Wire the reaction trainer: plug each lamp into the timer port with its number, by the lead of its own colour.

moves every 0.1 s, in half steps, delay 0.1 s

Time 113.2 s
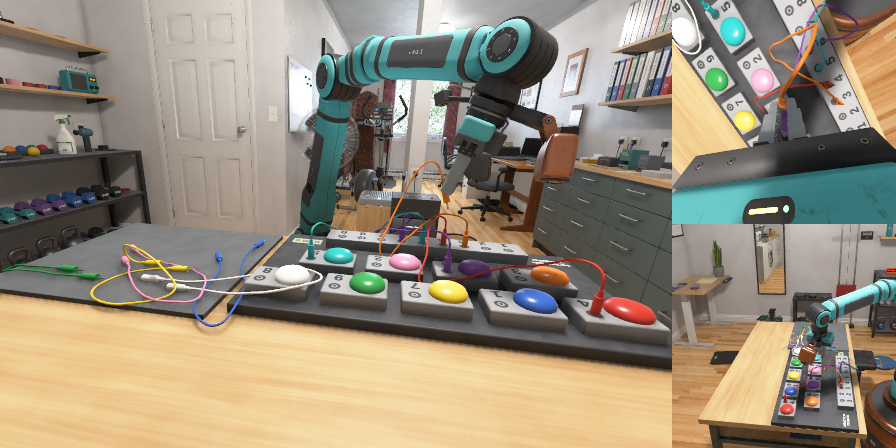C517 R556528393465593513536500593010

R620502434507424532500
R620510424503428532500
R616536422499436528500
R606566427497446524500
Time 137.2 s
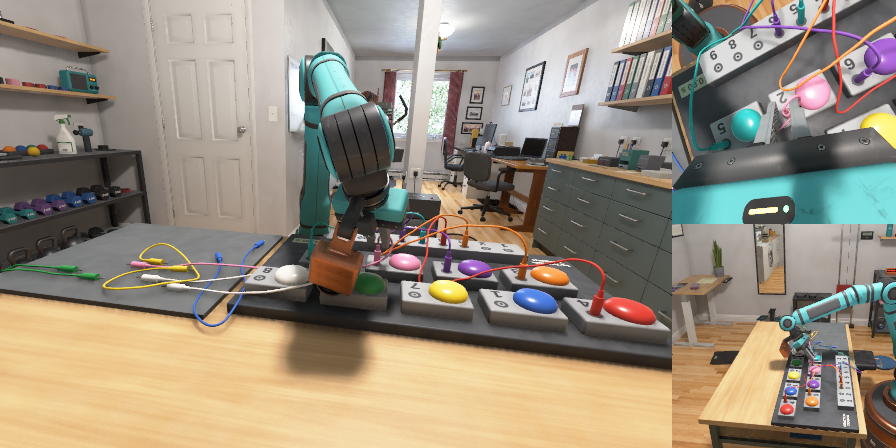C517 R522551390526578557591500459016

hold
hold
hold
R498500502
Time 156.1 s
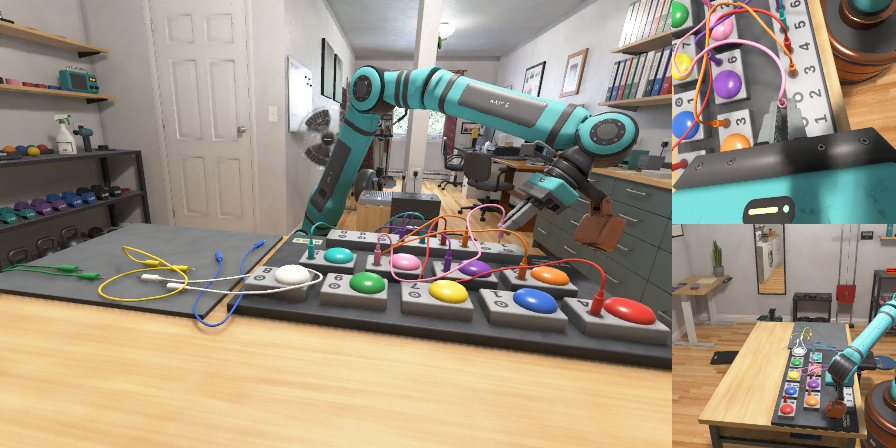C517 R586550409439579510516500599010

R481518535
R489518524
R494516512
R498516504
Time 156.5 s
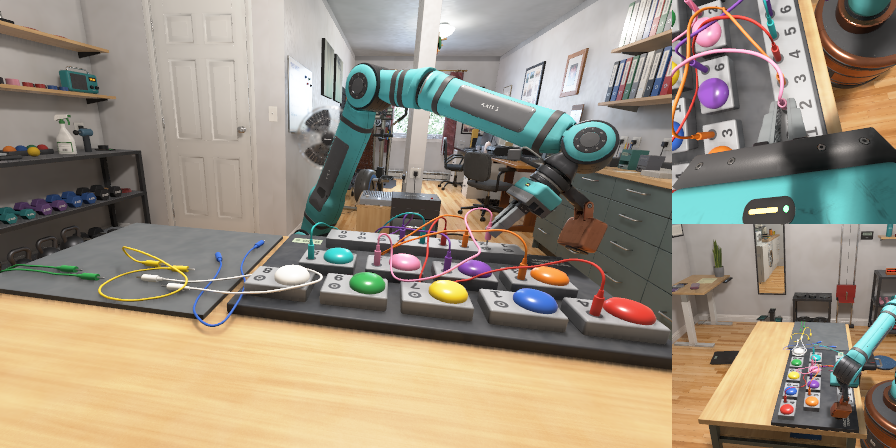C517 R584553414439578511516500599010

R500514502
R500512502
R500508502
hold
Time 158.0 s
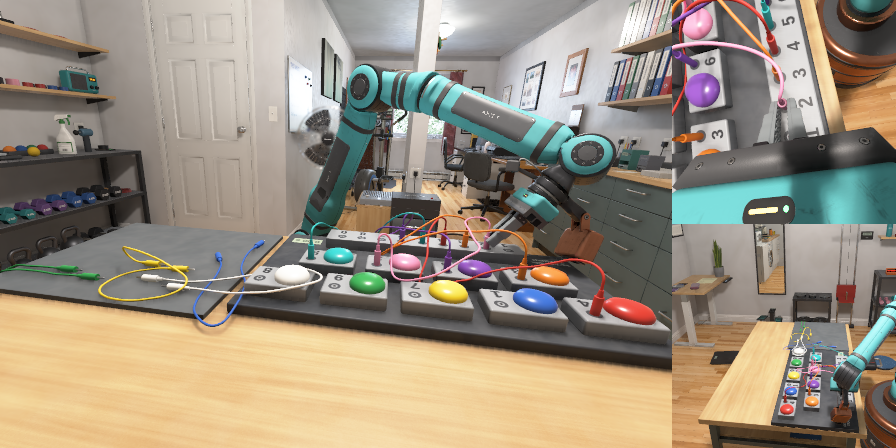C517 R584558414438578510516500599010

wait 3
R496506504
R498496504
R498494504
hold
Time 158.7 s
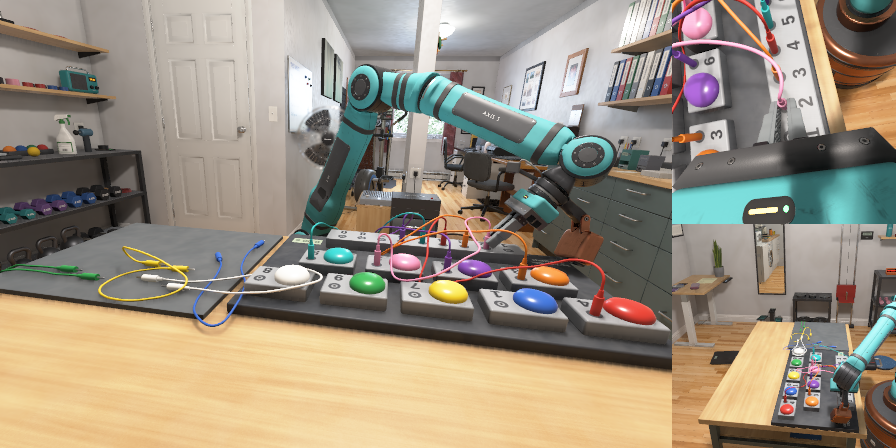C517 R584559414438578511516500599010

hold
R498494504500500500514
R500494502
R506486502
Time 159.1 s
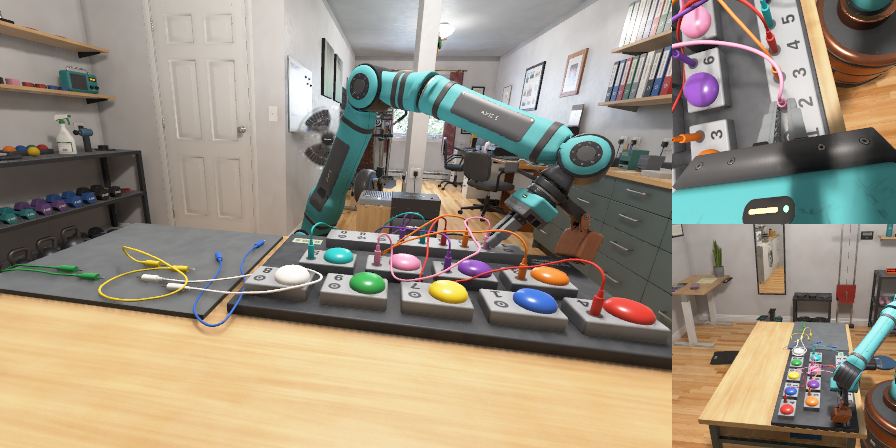C517 R583558414439578510516500599024

R516474500
R522446497
R524416497
R508382498498500496500
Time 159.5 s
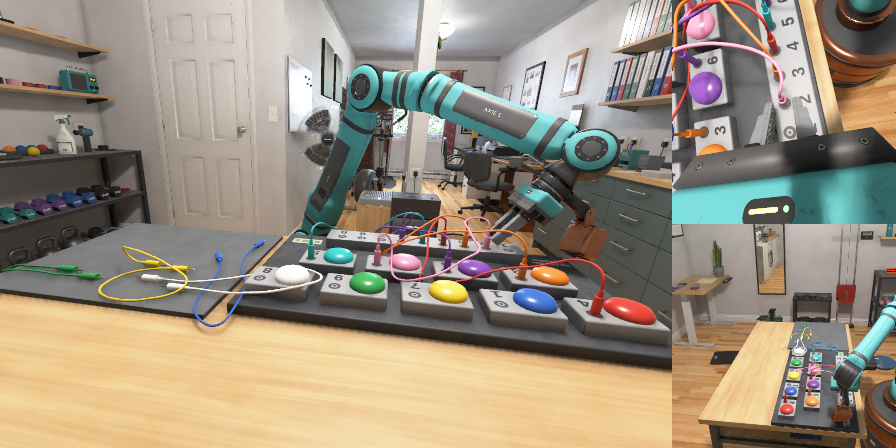C517 R586553414439578511516499599024

R482364499498500492500
R432378496498500484500
R388410491497500480500
R354450488495500474500
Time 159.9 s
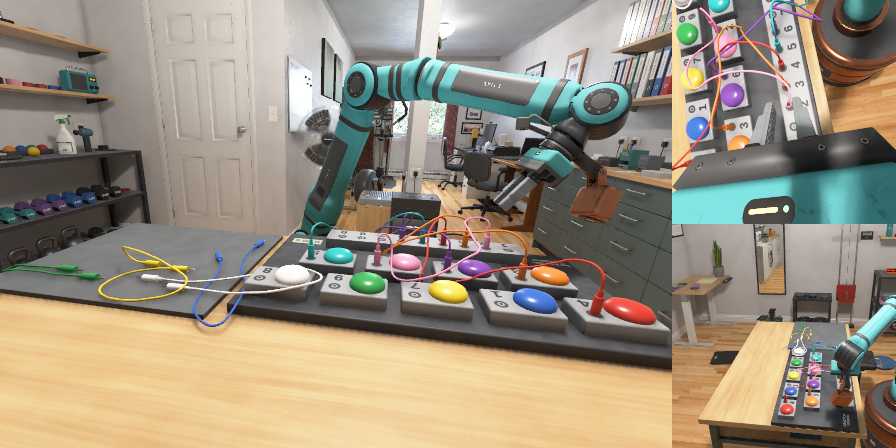C517 R582533413443582510516499599024

R340476489495502472500
R338492489495502468500
R338498487493502466500
R338500487493500464500
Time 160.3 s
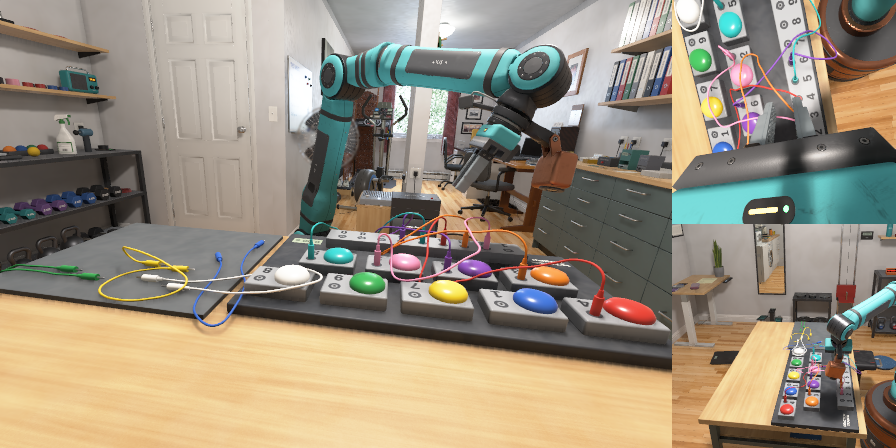C517 R555529410458590508517499599024

R338500489491500464500
R340500489493500462500
R342498489491500460500
R344498489493502458500
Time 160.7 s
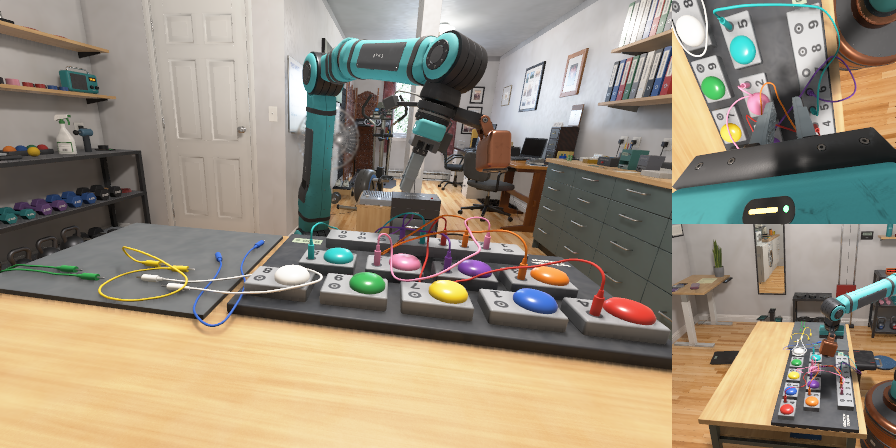C517 R528530408479598505517499599024

R346498489491502460500
R348498489491502460500
R348500489491500460500
R348498489493500460500
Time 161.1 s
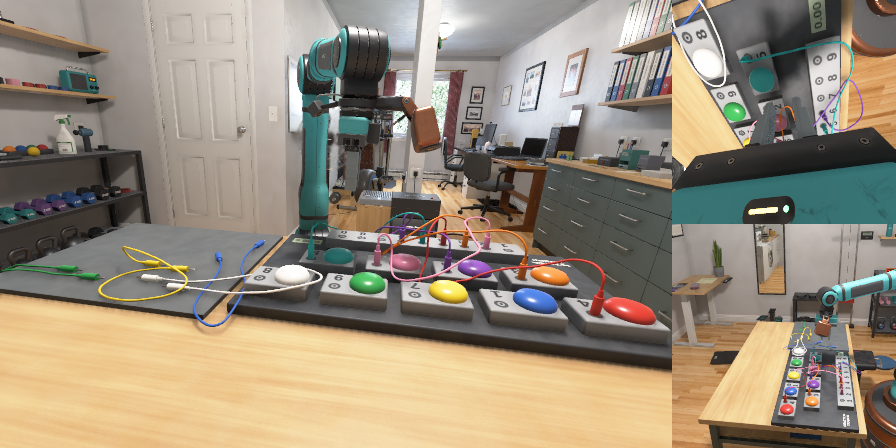C517 R502530405503600500518499598024

R348500489493500460500
R348500487493502460500
R344500487491502460500
R342500487493502460500
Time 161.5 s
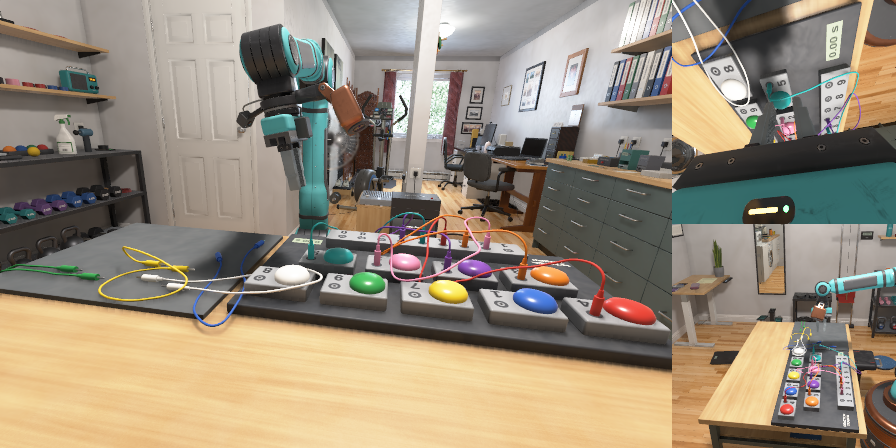C517 R476530403528596495518499598024

R340500487493502462500
R338500487493500464500
R338502487493500466500
R338508487493500466500
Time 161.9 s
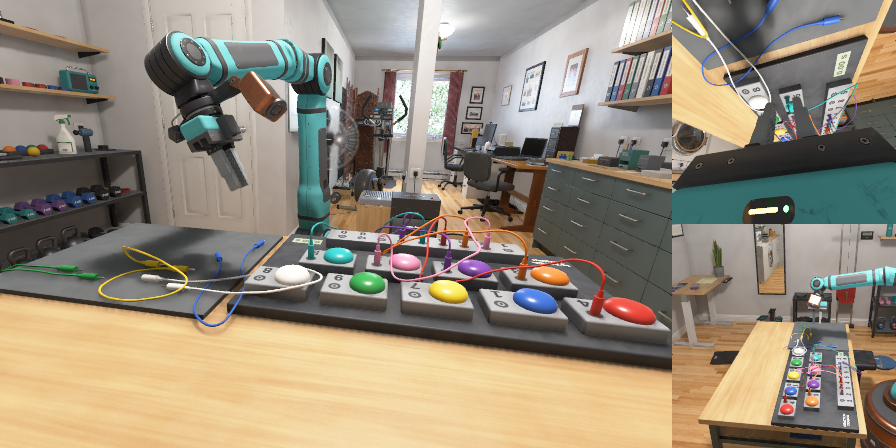C517 R449530401549587491519500598024

R340518487495502468500
R352544489495502472500
R372574490497500476500
R406598493497500480500
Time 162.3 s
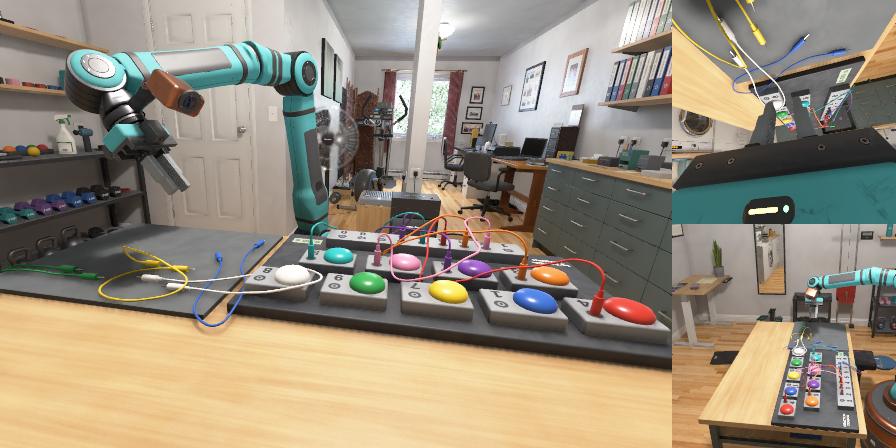C517 R422534398564576487520500598024

R438604496498500484500
R468588497
R486564500
R496536500500500500500
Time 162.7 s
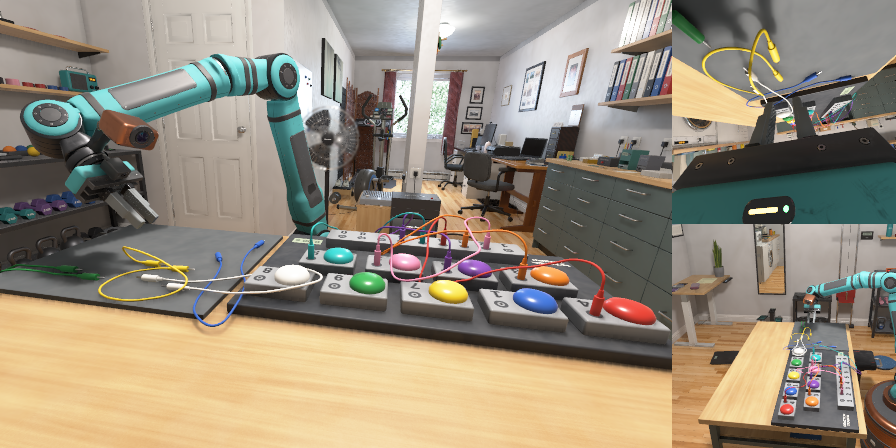C517 R411551398571569486519500598024

hold
hold
hold
hold
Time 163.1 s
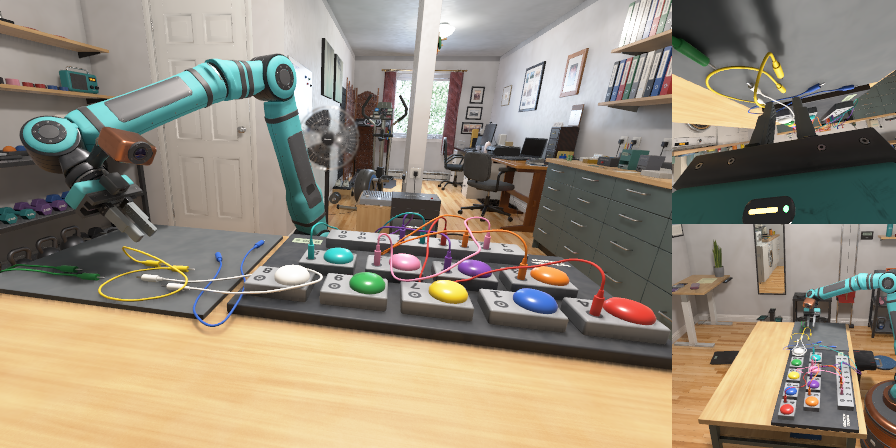C517 R411554398571569486519500598024

hold
hold
R506498500
hold
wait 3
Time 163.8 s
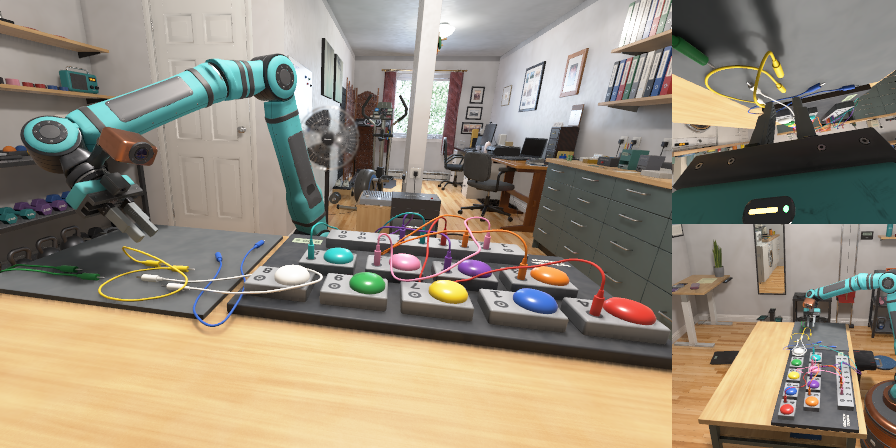C517 R411554397571569486519500598024

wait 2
R504512502500498500500
R504528502
R506552502500496500500
R506566502500494500500
R506562502
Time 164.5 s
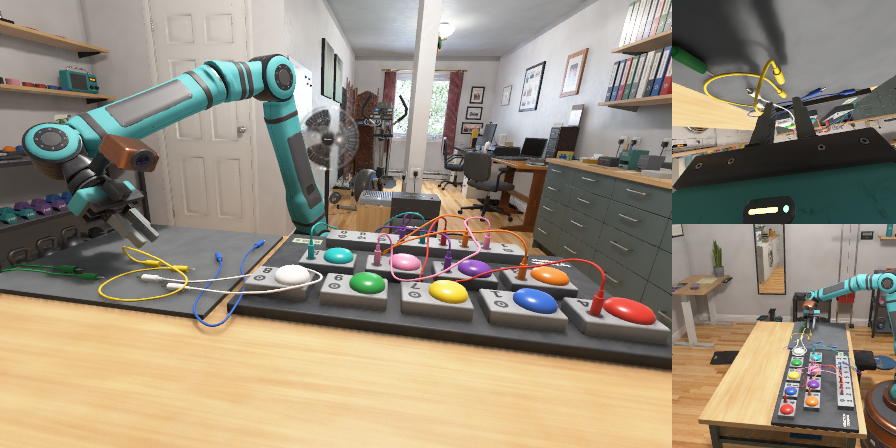C517 R412560397571569487518500598024

R504548502
R502524502
R502510502
hold
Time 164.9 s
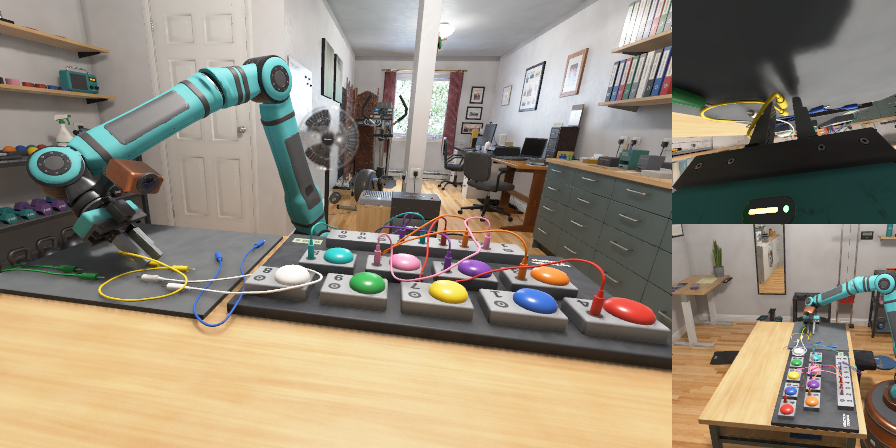C517 R412568398571569488516500599024

R502498500500500500475
hold
hold
hold
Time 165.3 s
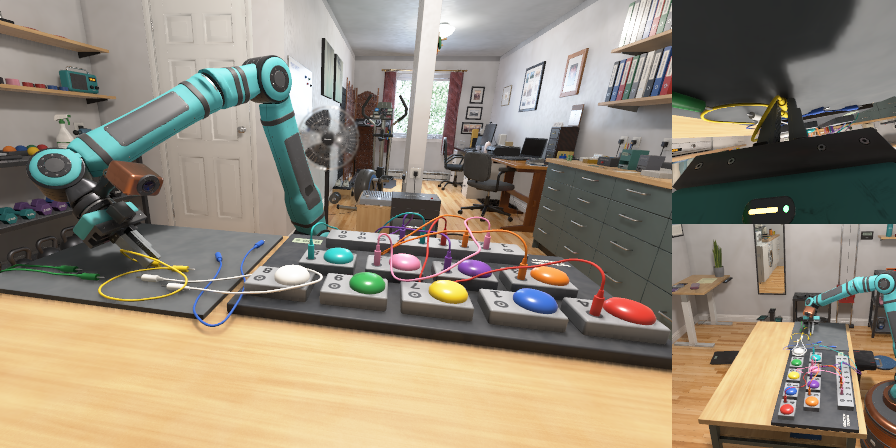C517 R412568397571569488516500599010

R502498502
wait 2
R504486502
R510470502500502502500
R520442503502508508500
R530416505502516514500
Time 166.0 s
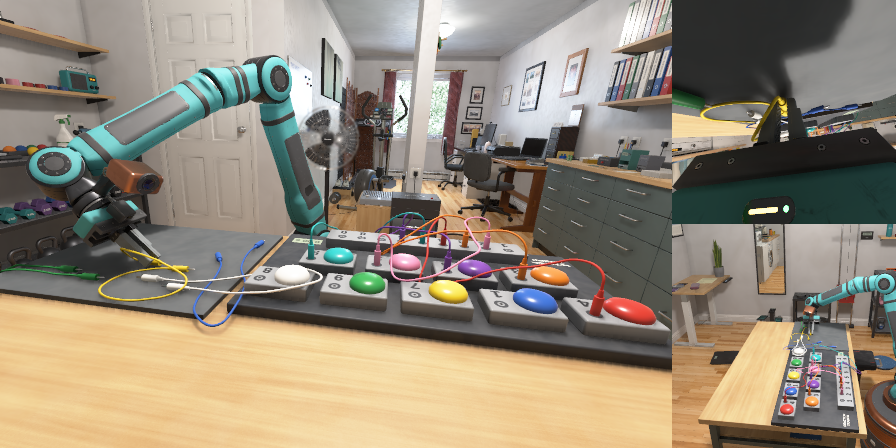C517 R413566398571569488517500599010

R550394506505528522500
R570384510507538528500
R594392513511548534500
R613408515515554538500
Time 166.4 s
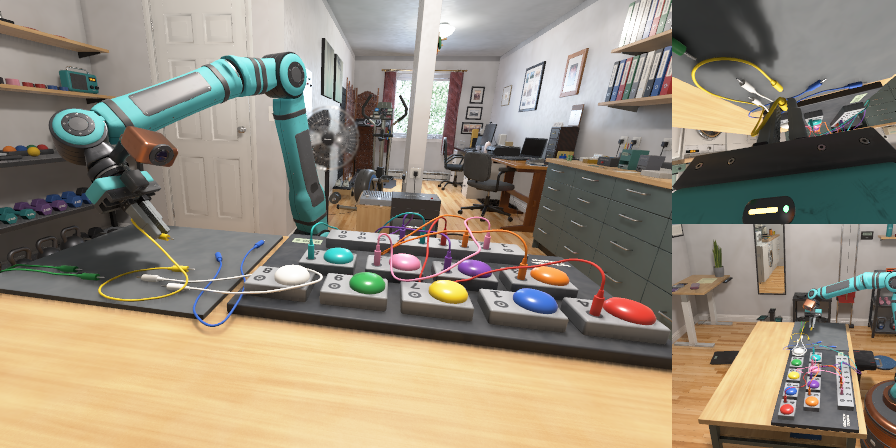C517 R421549399559578480533499594012

R625432516519558539500
R631452518523562539500
R633464518529564537500
R633470520533566535500
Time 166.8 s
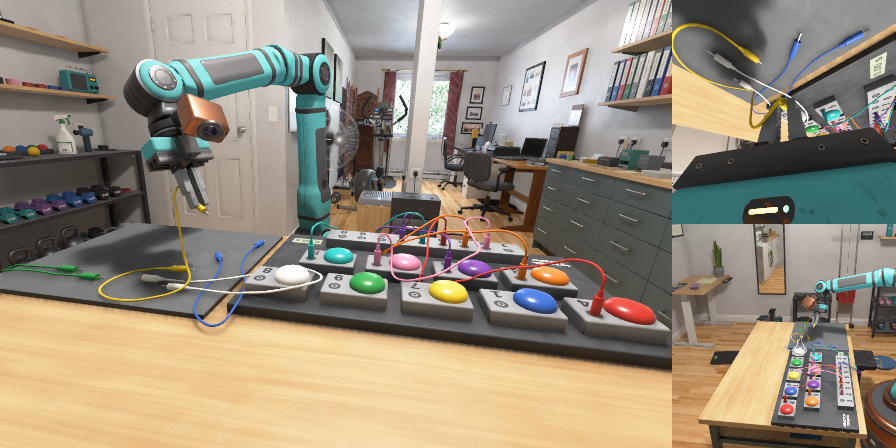C517 R442538401531592476563499578010

R633472518537568533500
R633474516541570529500
R632474512547572525500
R632476504551572520500
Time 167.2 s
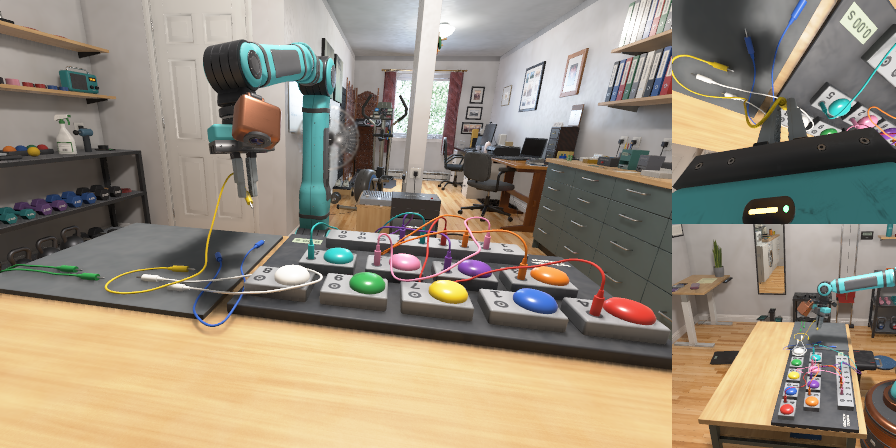C517 R464534404506599490588500547010

R632478490552572514500
R633480474554572510500
R629482454554572502500
R622486434554572496500
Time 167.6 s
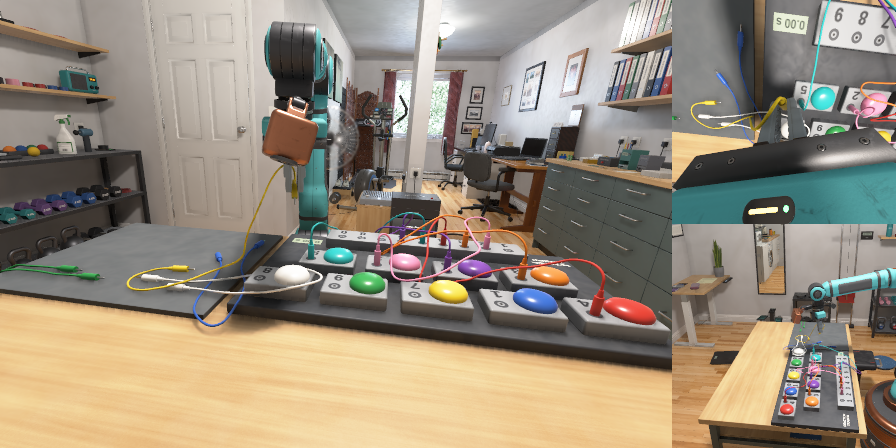C517 R487530402498598520600500507010

R611490413552570490500
R601494397552568486500
R594498381547564483500
R586508373543560479500
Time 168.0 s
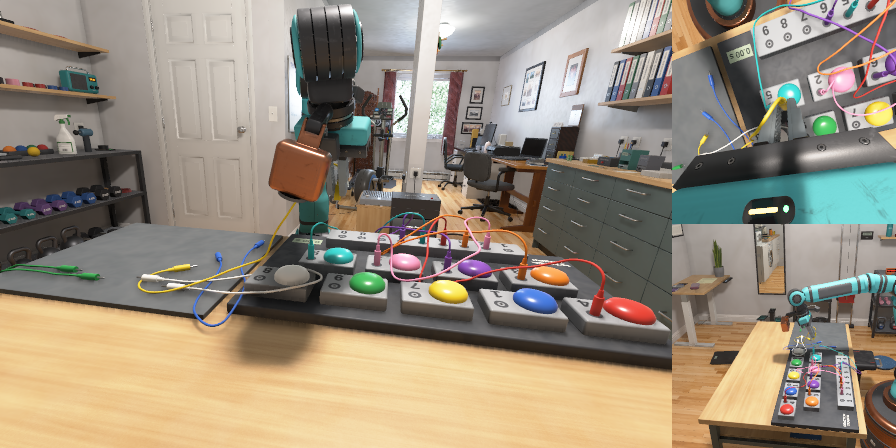C517 R506529387515588545594501467010

R580534373535552479500
R570562384529544479500
R553586410519532483500
R536594439
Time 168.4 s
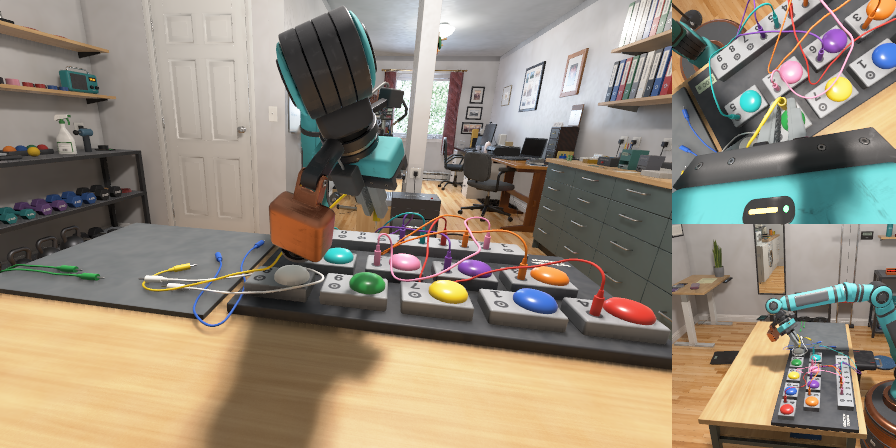C517 R520535366538575554581501441010

R517580467
R508556484
R500530494
hold
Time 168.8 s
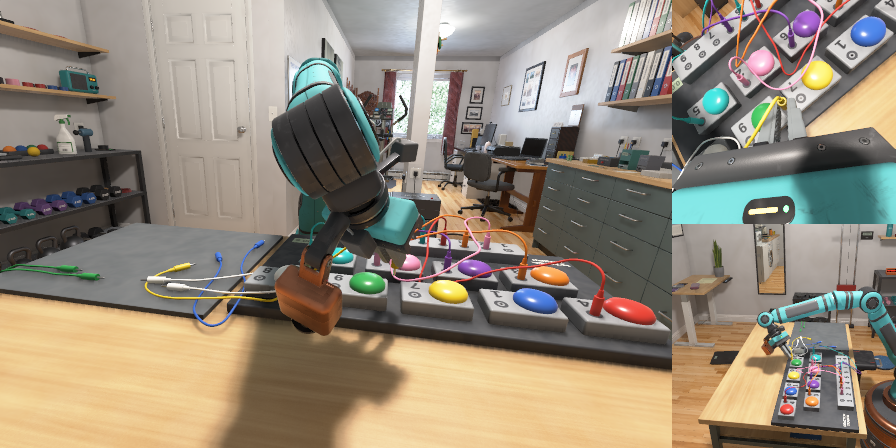C517 R523549360544572554578501437010

hold
R498498502
hold
hold
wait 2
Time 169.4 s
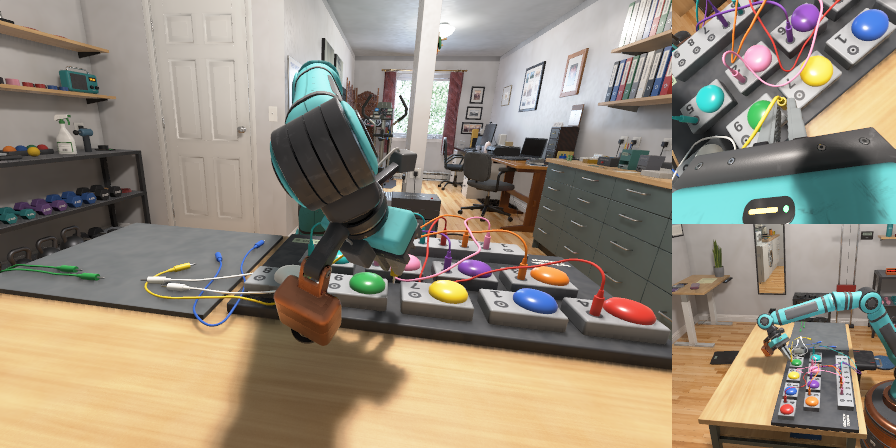C517 R523550360544572554578500437010

R496496504
hold
hold
hold
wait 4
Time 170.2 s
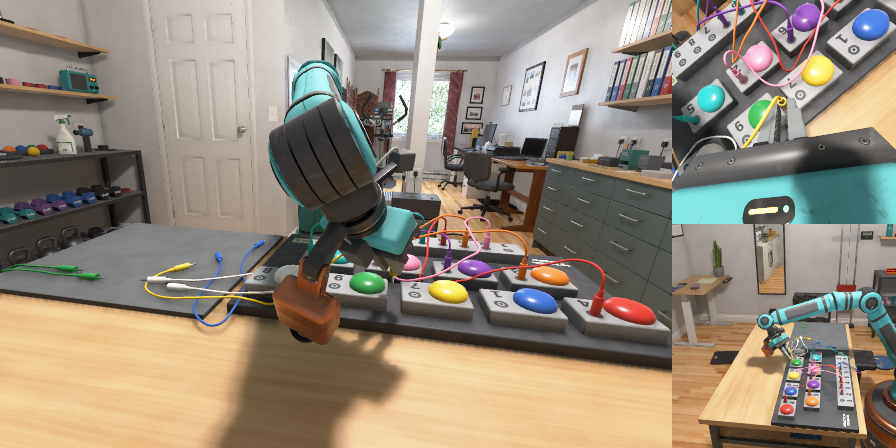C517 R523550360544572554578500437010

R512500504
R528502503
R544506505
R548508505
R536512505
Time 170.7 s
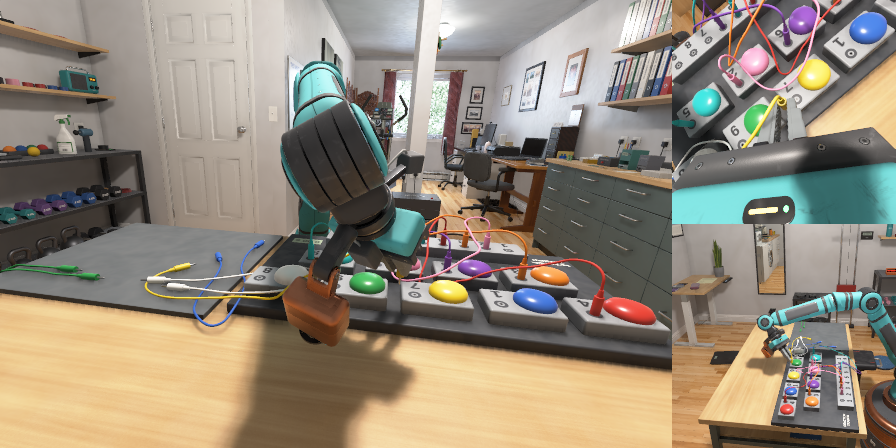C517 R528551360543572554578500437010

R522516503
R510516502
R504514502
R500512502
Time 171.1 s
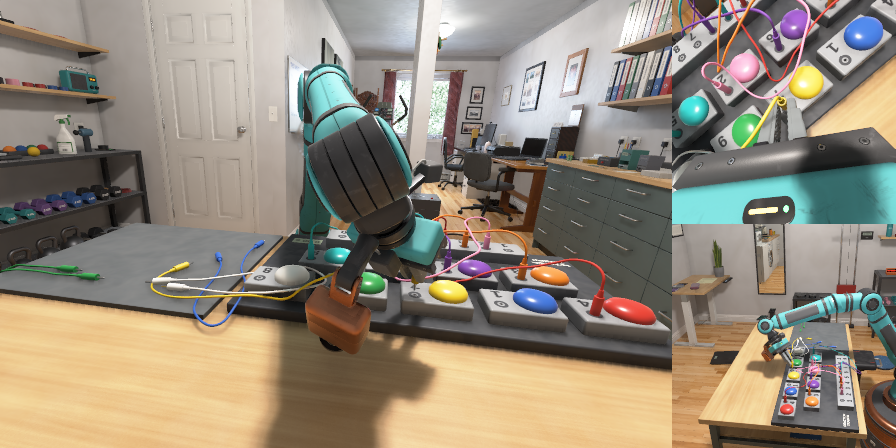C517 R532554360544572554578500437010

R498512502
R498508502
hold
hold
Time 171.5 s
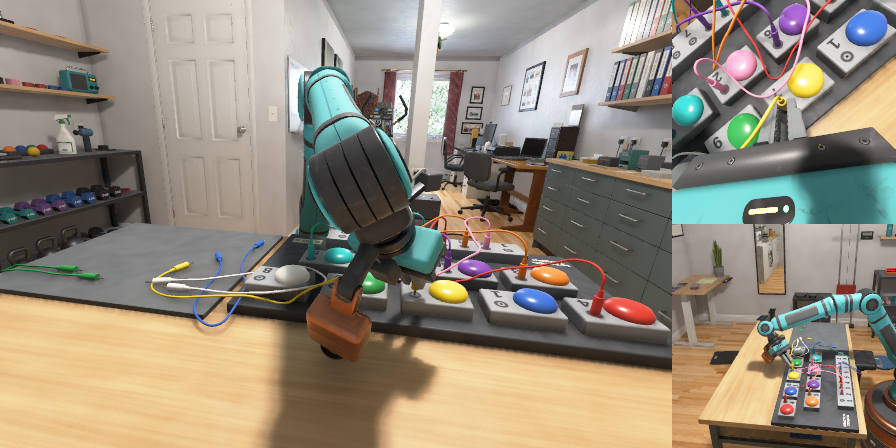C517 R532556360544572554578500437010

hold
R500506502
R500512502
R500518504
R500520504
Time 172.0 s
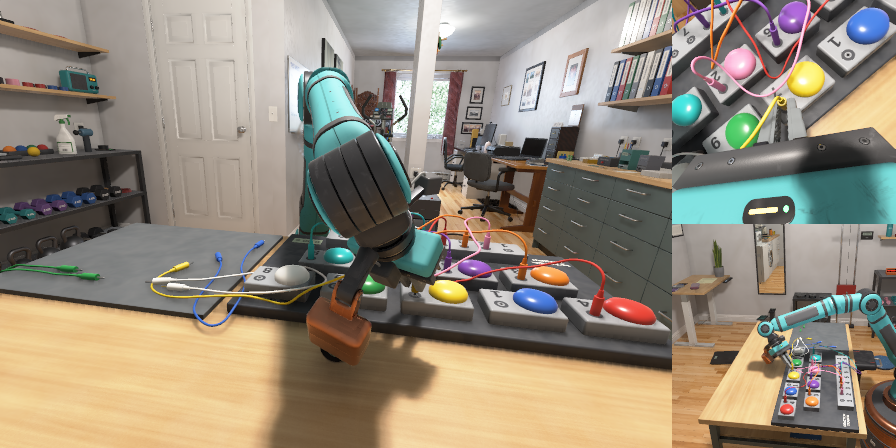C517 R532557360544572554578500437010

R500522504
R500522504
R500518504
hold
